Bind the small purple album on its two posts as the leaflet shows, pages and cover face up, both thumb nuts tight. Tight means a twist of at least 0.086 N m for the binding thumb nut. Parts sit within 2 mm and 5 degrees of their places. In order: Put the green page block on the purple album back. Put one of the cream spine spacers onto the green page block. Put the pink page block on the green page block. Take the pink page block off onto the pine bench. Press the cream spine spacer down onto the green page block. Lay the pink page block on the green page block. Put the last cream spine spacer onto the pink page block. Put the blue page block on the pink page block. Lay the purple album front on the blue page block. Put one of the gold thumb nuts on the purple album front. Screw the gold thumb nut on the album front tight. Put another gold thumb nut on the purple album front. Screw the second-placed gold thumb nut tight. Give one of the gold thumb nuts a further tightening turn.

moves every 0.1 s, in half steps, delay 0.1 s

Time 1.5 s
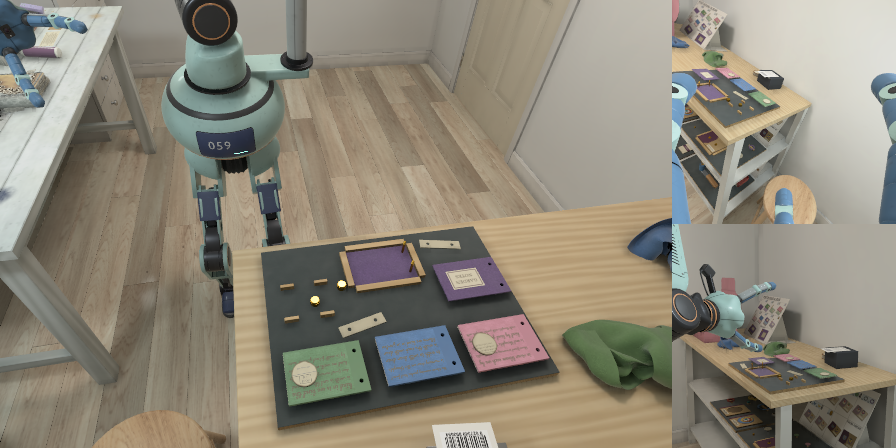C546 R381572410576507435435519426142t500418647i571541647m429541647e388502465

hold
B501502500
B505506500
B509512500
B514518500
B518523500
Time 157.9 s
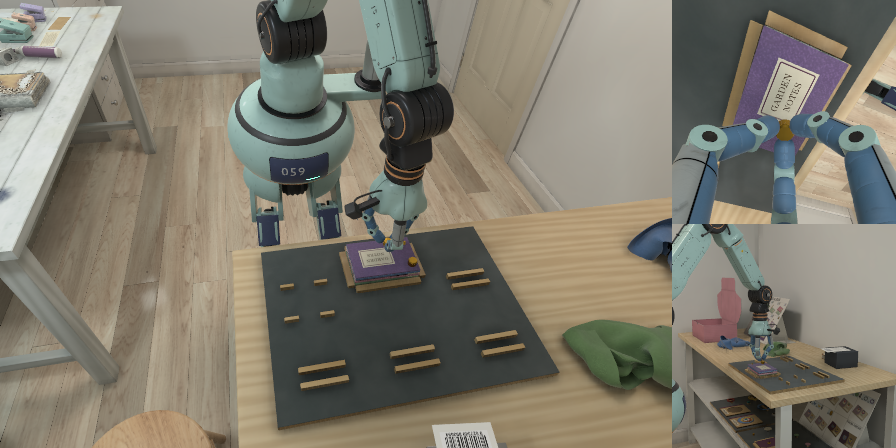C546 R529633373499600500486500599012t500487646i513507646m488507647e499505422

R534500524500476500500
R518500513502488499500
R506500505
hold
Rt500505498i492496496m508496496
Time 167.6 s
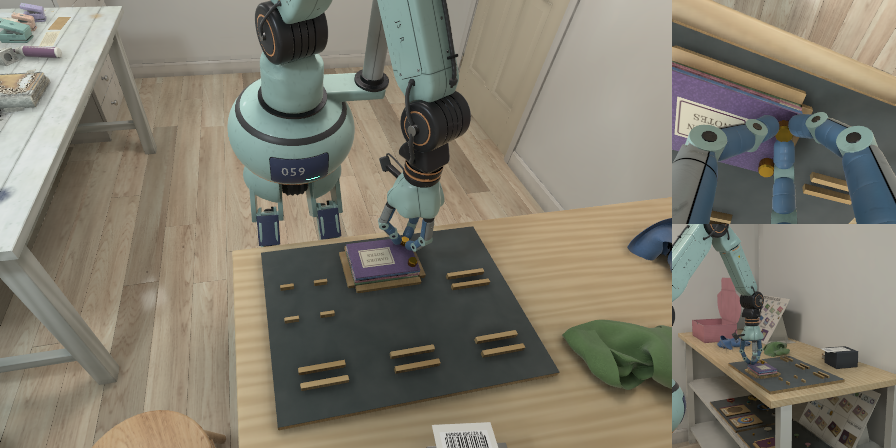C546 R537639378500600500600500494011t500486646i512506647m488507646e504507420

R500500500500616500500
R500500500500614500500
R500500500500616500500
R500500500500618500500
R500500500500614500500
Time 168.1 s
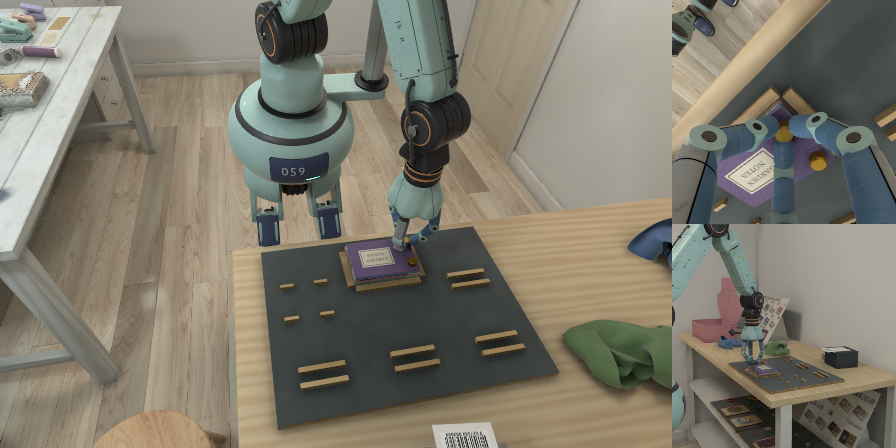C546 R537639378500600500539500408011t500486646i512506647m488507646e504507420

R500500500500614500500
R500500500500616500500
R500500500501616502500
R500500500501616502500
R500500500498616501500
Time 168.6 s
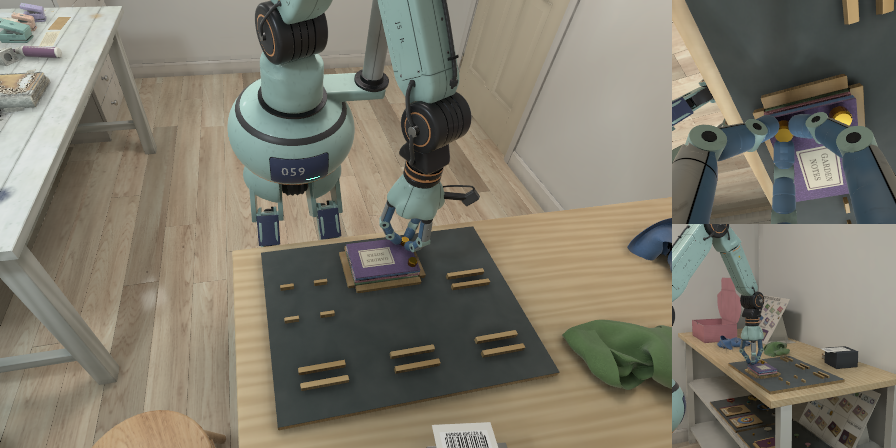C546 R537639378500600501436500423011t500486646i512506647m488507646e505507420

R500498500498614501500
R500498500500614500500
R500500500500616500500
R500500500498612501500
R500500500498592501500
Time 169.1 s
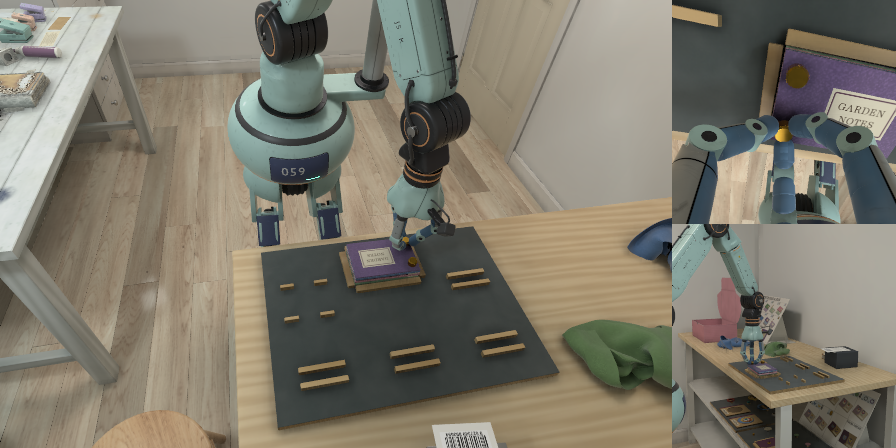C546 R537639378500600500402500522011t500486646i512506647m488507646e504507420

R500500500500570500500
R500500500500538500500
R500498500500512500500
hold
R500500500
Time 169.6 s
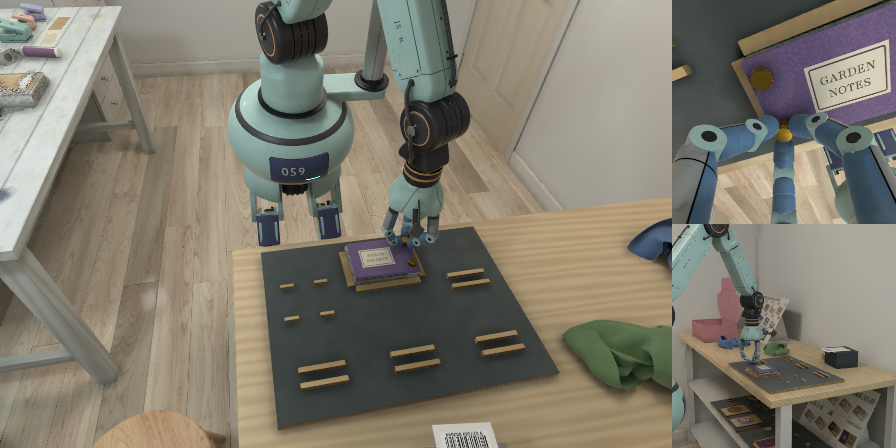C546 R537639378500600500421500561011t500486646i512506647m488507646e504507420

R500500500500496500500t500506497i491495495m509495495
R500498500500472500500t500502499i497498498m503498498
R500498500500446500500t500499500i501501500m499501500
R500498500500416500500t500497500i503501500m498502500
R500500500500394500500i503501500m498502500
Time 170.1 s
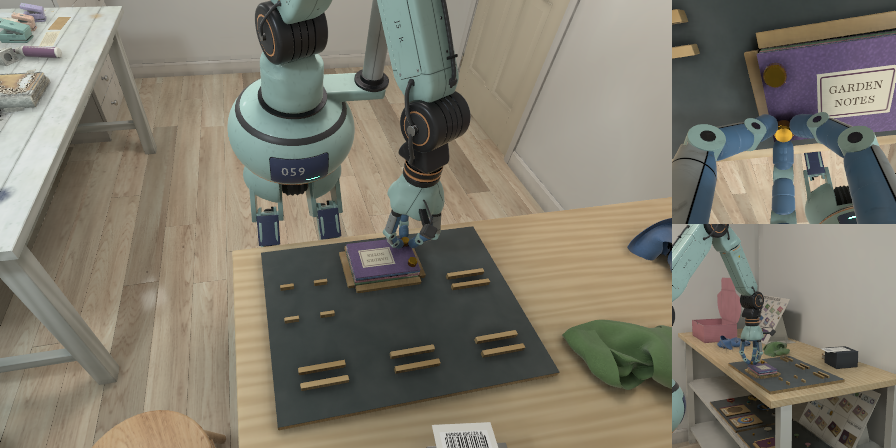C546 R537639378500600500403500526015t500484646i513508647m486507647e504507420

R500500500500388500500
R500500500502386499500i502501500
R500500500502386499500i501501500
R500500500500386500500t500499500
R500500500500386500500
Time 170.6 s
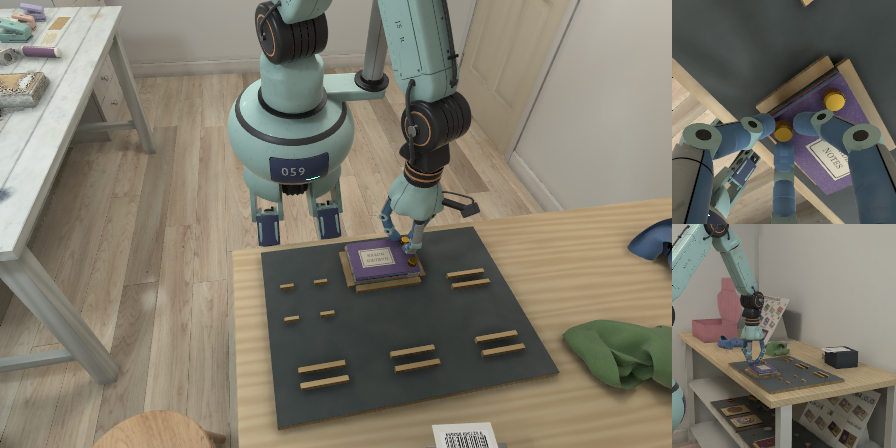C546 R537639378500600500433500426019t500483646i516509647m485509647e504507420

R500500500502386499500
R500500500502384499500
R500500500500384500500
R500500500500386500500
R500500500502386499500
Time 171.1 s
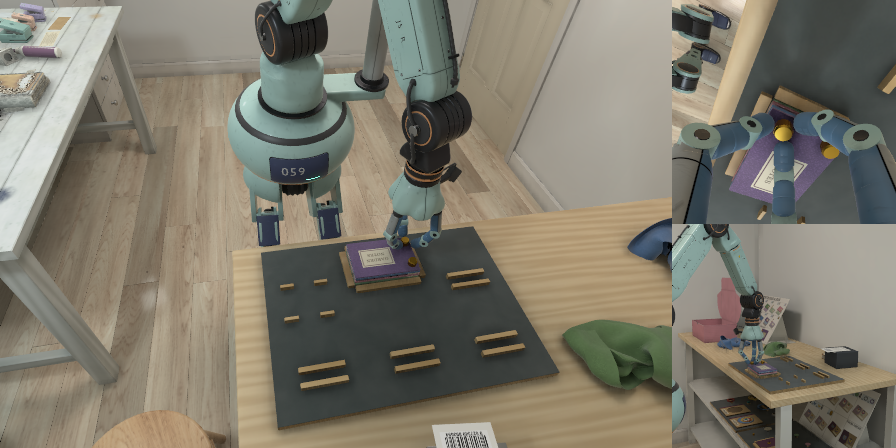C546 R537639378500600500525500403020t500482646i516509647m485509647e505507420

R500500500502382499500
R500500500500386500500
R500500500500386500500
R500500500500384500500
R500500500500384500500
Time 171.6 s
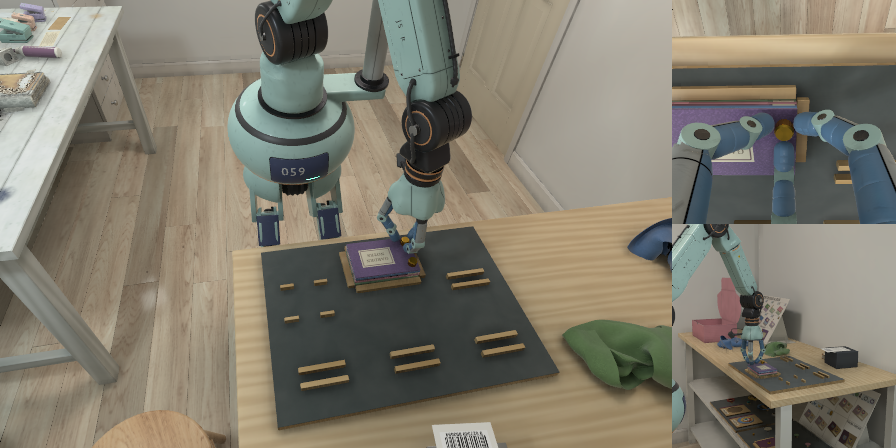C546 R537639378500600500599500489020t500482646i516509647m485509647e504507420

R500500500502382499500
R500500500502382499500
R500500500500384500500
R500500500500386500500
R500500500500384500500
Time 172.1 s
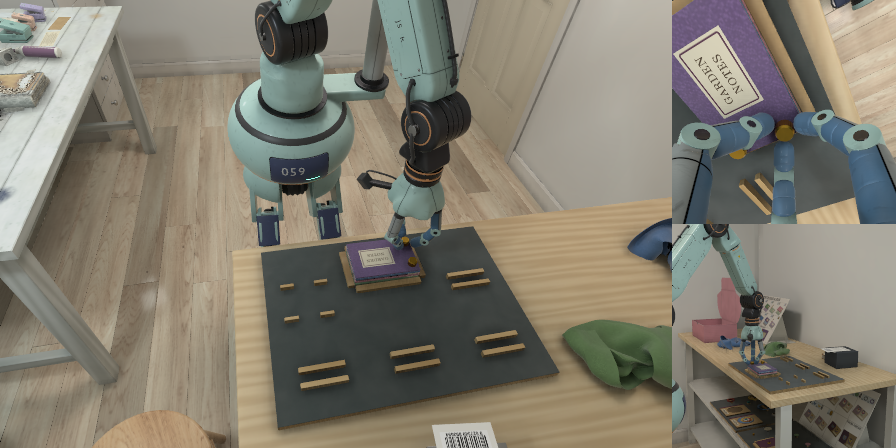C546 R537639378500600500554500584020t500482646i516509647m485509647e504507420

R500500500500384500500
R500500500500390500500
R500500500502406499500
R500500500502430499500
R500500500500462500500
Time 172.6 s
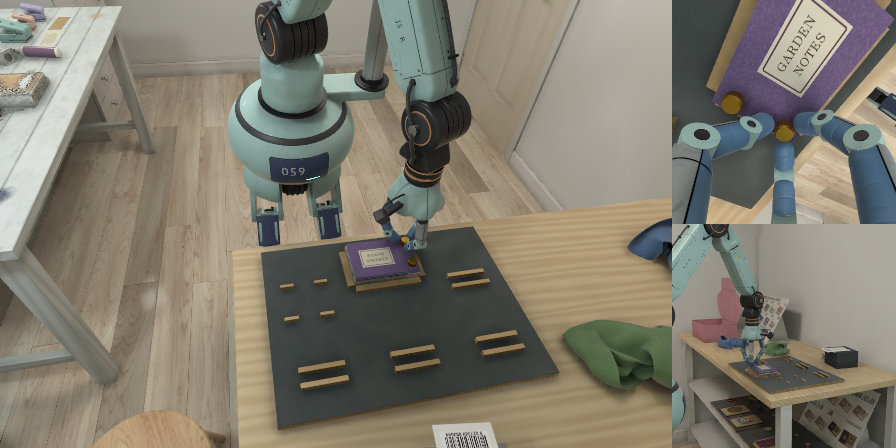C546 R537639378500600500470500595020t500482646i516509647m485509647e504507420

hold
hold
R498500501500526500500t500504501i495497500m505497500
R498500501500558500500
R500500500500586500500t500505500i495497500m505497500
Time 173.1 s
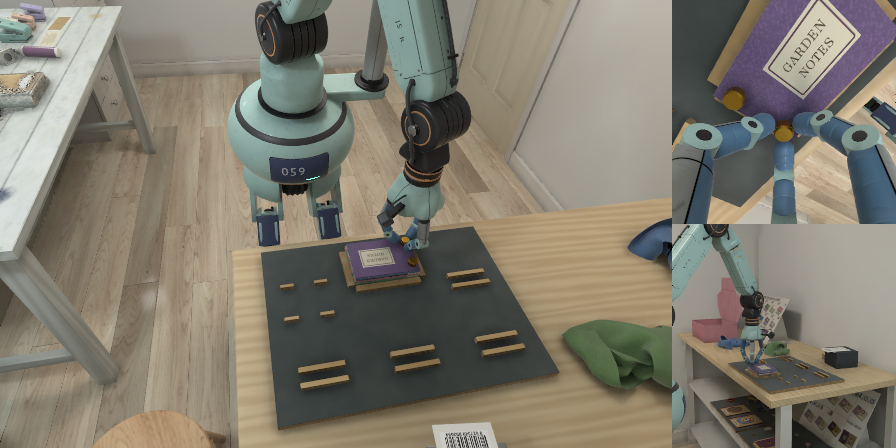C546 R537639378500600500473500596016t500484647i514508647m486508647e504507420

R500500500498606501500t500501499m500500499
R500500500498612501500t500504498i494498497m505496497
R500500500500614500500t500507496i490496494m510493494
R501500498500614500500t500510496i488494493m513491493
R501500498500616500500m512491493
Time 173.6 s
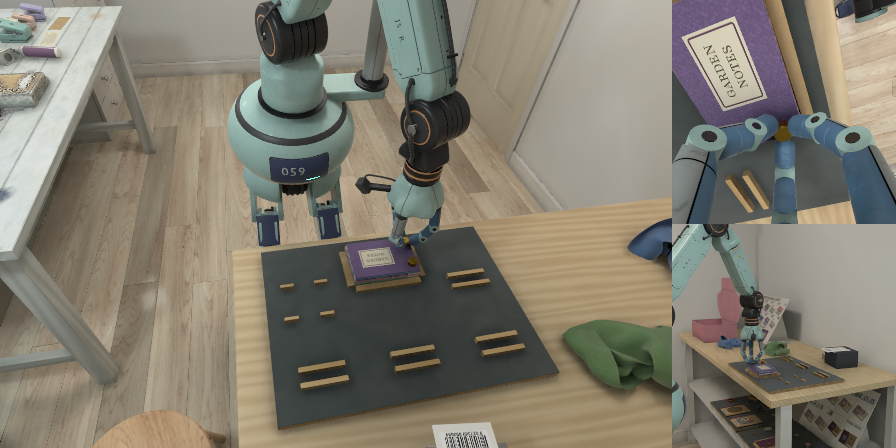C546 R537639378500600500575500566011t500486646i511506647m488508647e504507420

R500500500500616500500
R498500501498616501500i488495494
R500500500500616500500
R500502500500616500500
R498502501500616500500
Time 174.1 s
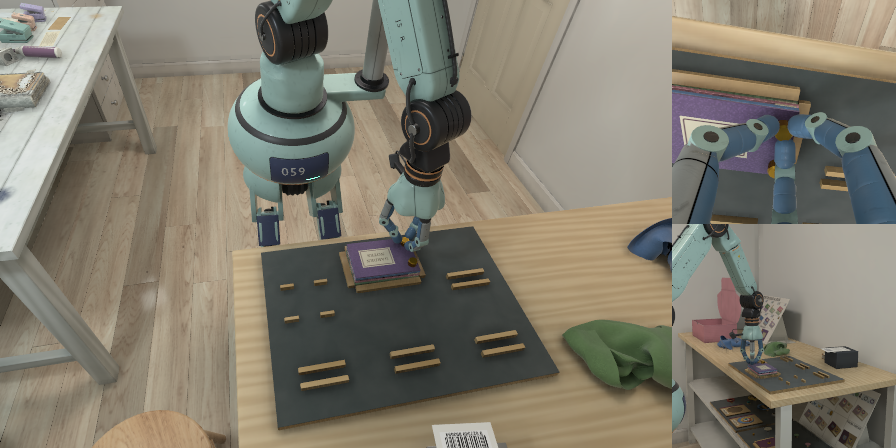C546 R537639378500600500596500473011t500487647i512506647m489508647e504507420

R500500500500614500500
R500500500500616500500
R498502501500616500500
R498502501500614500500
R498500501501616502500
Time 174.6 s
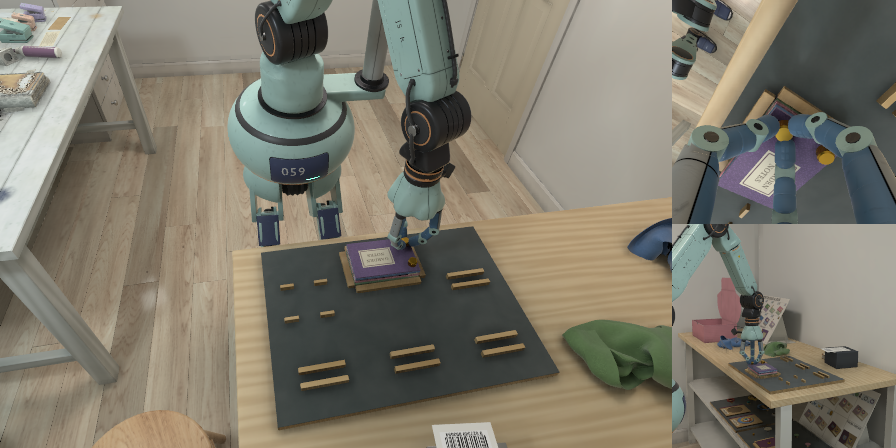C546 R537639378500600500508500400011t500487647i512506647m489508647e504507420

R498500501501614502500
R500502500498614501500i487495493m510490493
R500502500498614501500
R498500501500616500500
R498500501500616500500
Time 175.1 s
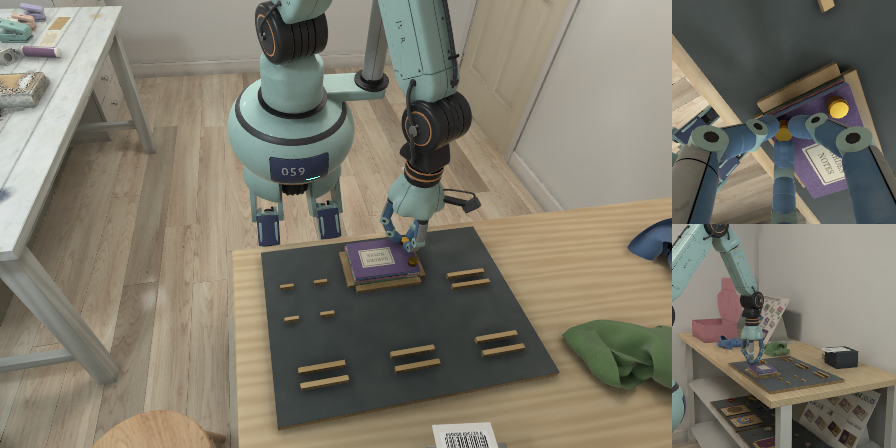C546 R537639378500600500421500439011t500487647i511507647m488507647e505507420

R500500500500614500500
R500502500498614501500
R500502500498614501500i489495494m511492494
R501500502500596500500
R500500500500568500500
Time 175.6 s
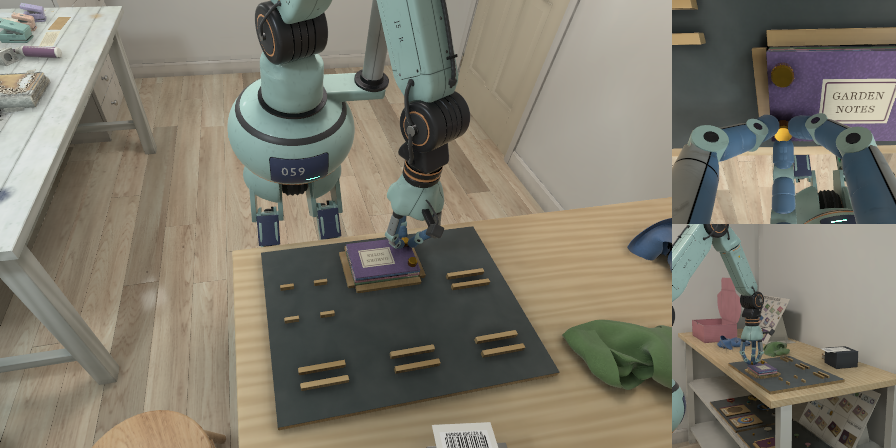C546 R537639378500600500408500540011t500486647i511507646m488507647e504507420

R500500500500538500500
Rt500507496i491496495m510493494
Rt500506497i493497496m509494495
hold
R502500499500496500500t500505498i494497497m506496497
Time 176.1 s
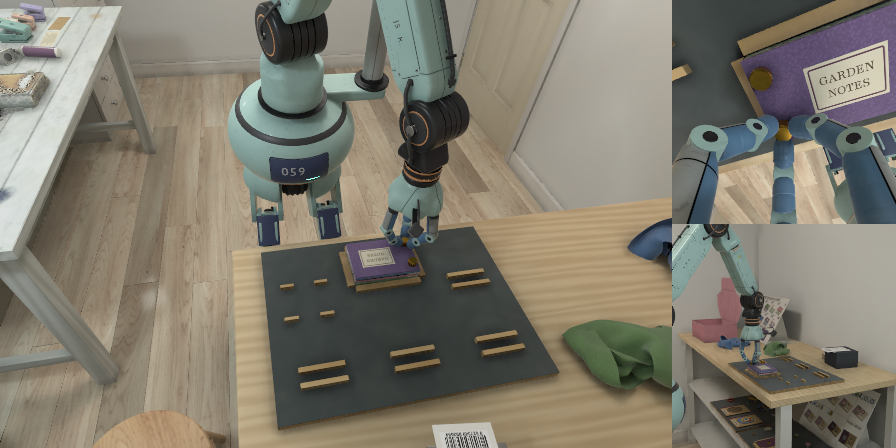C546 R537639378501600500421500561011t500486647i511507646m488507647e504507420

R500500500500474500500t500502499i498499499m502498499
R500500500500446500500t500499500i501500500m499500500
R500500500500416500500t500497500i503501500m497501500
R500500500500394500500t500496500i503502500m497502500
R500500500500386500500i502501500
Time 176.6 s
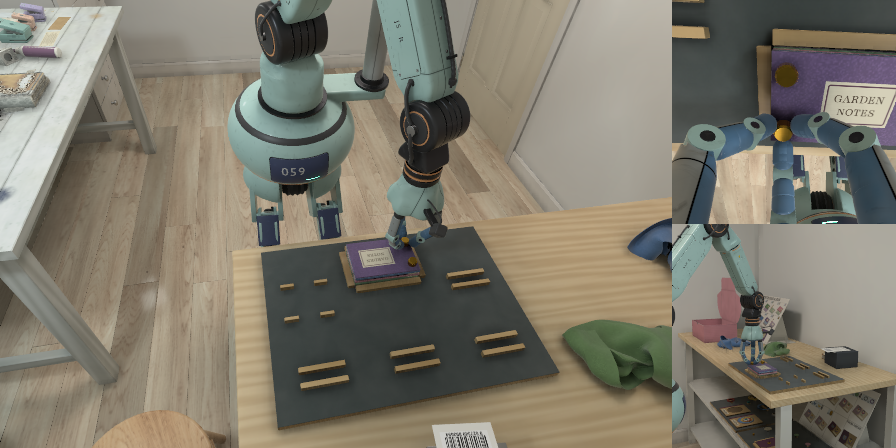C546 R537639378500600500401500515016t500484647i513508647m485507647e504507420

R500500500500386500500t500499500i502501500
R500500500500384500500
R500500500502384499500m500500499
R500500500502384499500
R500500500500384500500
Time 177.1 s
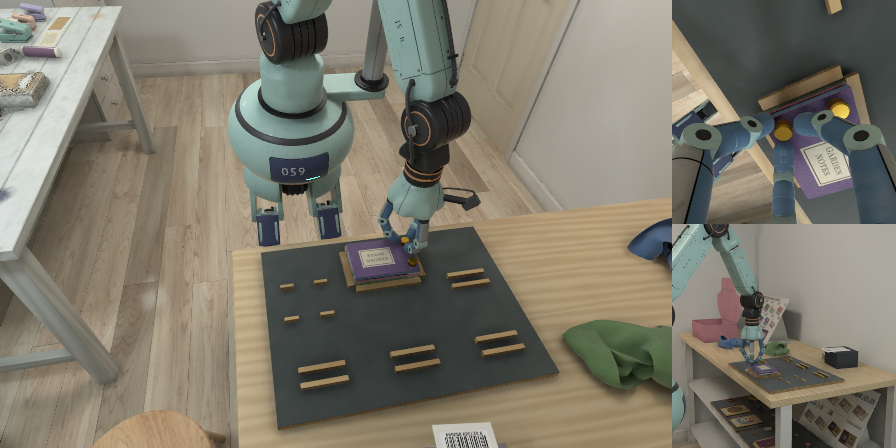C546 R537639378500600500451500413020t500482647i515509647m484509647e504507420

R500500500500386500500
R500500500502384499500
R500500500502386499500
R500500500500386500500
R500500500500384500500
